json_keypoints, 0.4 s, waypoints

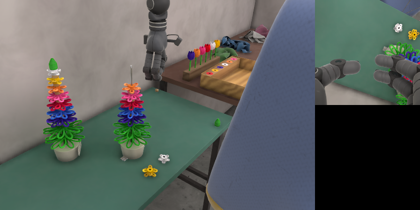R 613 -53 260, -2 0 -100, -54 84 1, 24, tips 0 -24 159, 15 22 160, -15 22 160. Camera -119 553 674, 67 -56 -49, -63 -78 3
{"arm": {"points": [615.7, -53.0, 380.2, 625.2, -71.6, 260.1, 601.5, -35.1, 260.4], "thumb": [0.0, -23.9, 158.8], "index": [15.2, 22.0, 160.4], "middle": [-15.2, 22.2, 160.2]}}

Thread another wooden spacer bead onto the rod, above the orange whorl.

{"arm": {"points": [719.9, -92.6, 290.1, 729.4, -112.1, 170.1, 708.2, -73.9, 170.1], "index": [15.2, 21.9, 160.5], "middle": [-15.2, 22.7, 160.4]}}
